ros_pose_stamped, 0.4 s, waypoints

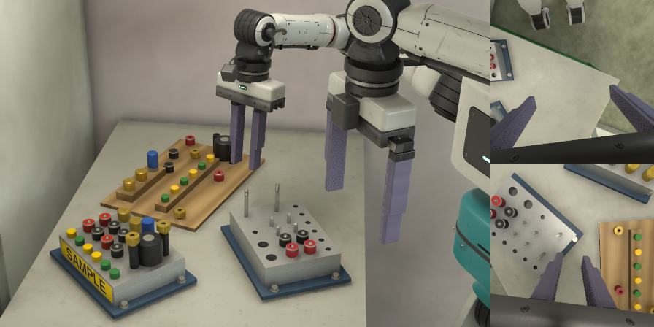R 376 -445 154, 8 6 -99, 47 -88 -1, 33. L 437 57 344, 0 0 -100, 0 100 0, 128. Base. Camera 946 826 894, -36 -80 -47, -91 40 1
right_pose: {position: {x: 0.3762, y: -0.4453, z: 0.1536}, orientation: {x: -0.969, y: -0.240, z: -0.048, w: 0.017}}
right_gripper: {position: 0.0330}
left_pose: {position: {x: 0.4370, y: 0.0571, z: 0.3443}, orientation: {x: 0.000, y: 1.000, z: -0.001, w: 0.001}}
left_gripper: {position: 0.1280}
base: {forward: 0.0000, left: 0.0000, turn_left: 0.000}

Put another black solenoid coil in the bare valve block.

right_pose: {position: {x: 0.4141, y: -0.5945, z: 0.1524}, orientation: {x: -0.983, y: -0.159, z: -0.087, w: 0.015}}
left_pose: {position: {x: 0.4369, y: 0.0571, z: 0.3444}, orientation: {x: 0.000, y: 1.000, z: 0.000, w: 0.001}}
